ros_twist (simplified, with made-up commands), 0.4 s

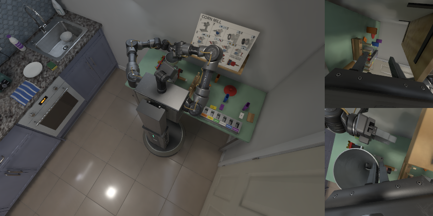R 463 67 302, 34 19 -92, 49 -87 0, 6. L 566 60 211, -3 -97 -25, -9 -25 96, 59. Base. Camera -422 -311 1489, 32 22 -92, 47 -88 -5

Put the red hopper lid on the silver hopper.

right_twist: {linear: {x: -0.012, y: -0.008, z: 0.034}, angular: {x: 0.00, y: 0.00, z: 0.00}}
right_gripper: {position: 0.015}
left_twist: {linear: {x: 0.000, y: 0.000, z: 0.000}, angular: {x: 0.00, y: 0.00, z: 0.00}}
left_gripper: {position: 0.059}
cmd_vel: {linear: {x: 0.000, y: 0.000}, angular: {z: 0.000}}
